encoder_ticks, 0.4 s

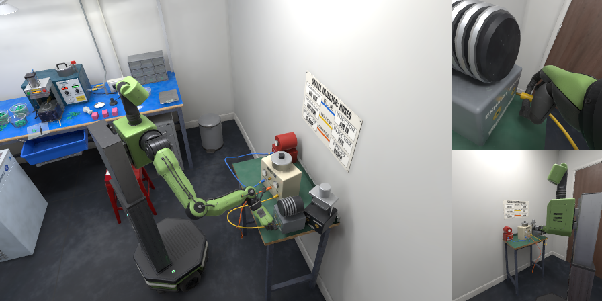R joints -6 53 84 -80 118, 387 -646 839, 26 -30 -92, -31 -93 22, 3, tips 18 34 106, 20 58 108, 7 45 63, -10 43 56. Torso joints 714. Base. Camera -265 -1254 2131, 42 63 -65, 79 -60 -7
1985,2654,3009,1141,3395,3,18,34,106,20,58,108,7,45,63,-10,43,56,714,0,0,2048

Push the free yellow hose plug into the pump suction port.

1985,2654,3009,1141,3395,0,20,42,102,21,48,102,7,45,63,-10,43,55,714,0,0,2048
